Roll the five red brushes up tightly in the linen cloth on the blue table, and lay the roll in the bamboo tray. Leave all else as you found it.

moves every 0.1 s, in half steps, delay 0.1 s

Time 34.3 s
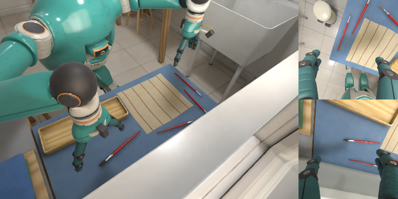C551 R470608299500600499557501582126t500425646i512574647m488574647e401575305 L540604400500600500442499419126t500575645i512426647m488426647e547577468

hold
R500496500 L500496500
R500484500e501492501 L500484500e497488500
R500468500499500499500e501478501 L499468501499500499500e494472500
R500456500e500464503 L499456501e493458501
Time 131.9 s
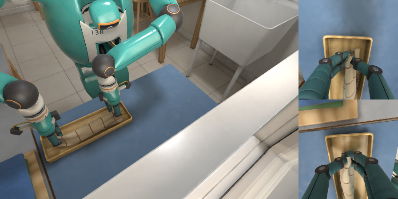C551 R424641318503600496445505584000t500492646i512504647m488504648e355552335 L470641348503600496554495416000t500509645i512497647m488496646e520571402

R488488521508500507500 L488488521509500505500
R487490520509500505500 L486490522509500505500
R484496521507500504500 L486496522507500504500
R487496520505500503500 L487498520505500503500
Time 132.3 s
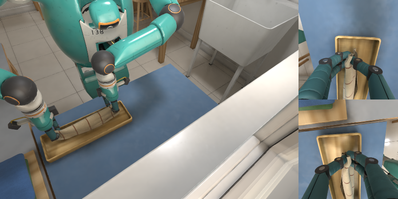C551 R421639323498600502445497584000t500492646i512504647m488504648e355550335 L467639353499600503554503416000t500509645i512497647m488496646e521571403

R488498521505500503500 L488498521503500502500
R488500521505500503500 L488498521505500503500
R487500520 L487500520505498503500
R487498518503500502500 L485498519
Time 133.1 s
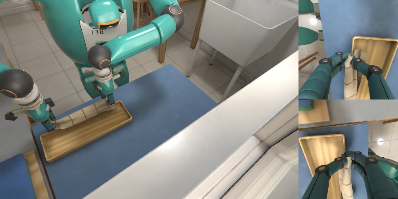C551 R415636331495600508446490583000t500492646i512504647m488504648e351547337 L462637361495600509555510417000t500509645i512497647m488496646e522571403

R490456517 L488456516
R483460527 L483460527
R477474533 L479472534
R474490538 L474490538
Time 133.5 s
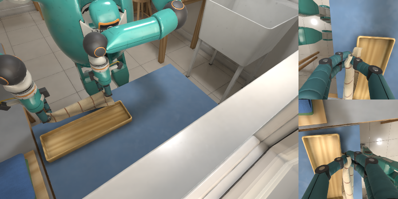C551 R414629334495600508446490583000t500492646i512504647m488504648e347542340 L460629364495600508554510417000t500508645i512497647m488496646e523567403

R475506536 L475506536502500501500
R478514531 L480514532
R487512518 L487512518
R497504505
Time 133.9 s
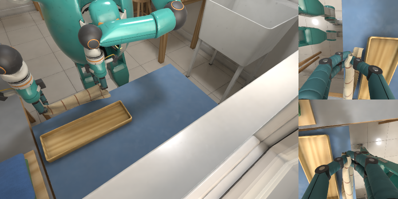C551 R408628342495600508446490583000t500492646i512504647m488504648e343539344 L454628372495599509554510417000t500509645i512497647m488496646e523569403

L500500500
hold
hold
hold
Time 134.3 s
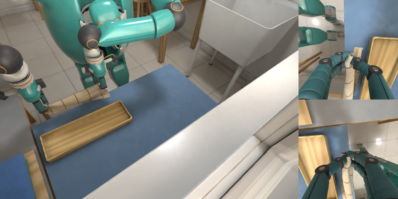C551 R408628343495599509446490583000t500492646i512504647m488504648e343539344 L454629373495599509554510417000t500508645i512497647m488496646e523569403

hold
hold
R516500504 L518500505
R537500512497500501500 L537500512498500499500
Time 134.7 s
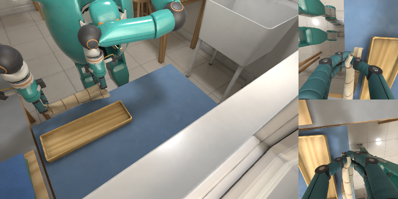C551 R408628343495599509446490583000t500492646i512504647m488504648e343539344 L454628373495599509554510417000t500508645i512497647m488496646e523569403

R563502519 L563502519
R580502524498498499500e564538456 L579504526497498498500
R591502526497498498500 L589502529
R596502529497498498500 L595502531497498498500
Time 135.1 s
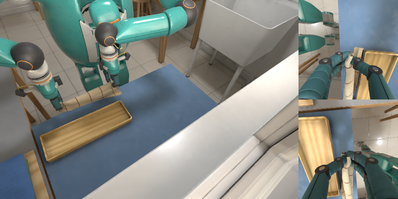C551 R422629347495600507445492583000t500492646i512504647m488504648e352546337 L468629377496600507555508417000t500509645i512497647m488496646e534569409

R598502530497500496500 L595502531
R599502528497500496500 L595502531499500497500
R596502529497498498500 L594502532497500496500
R596502529497498498500e606528484 L597502532497498496500
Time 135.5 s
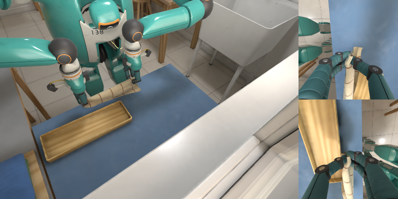C551 R440629352497600505444494583000t500492646i512504647m488504648e372556329 L486629383497600505556506417000t500508645i512497647m488496646e550567422

R594502528497498498500e603522492 L594502532499498497500
R594502528497498498500e602520498 L595502531497498496500
R596504529497498496500 L595502531
R594504528497500496500 L593502530497500498500
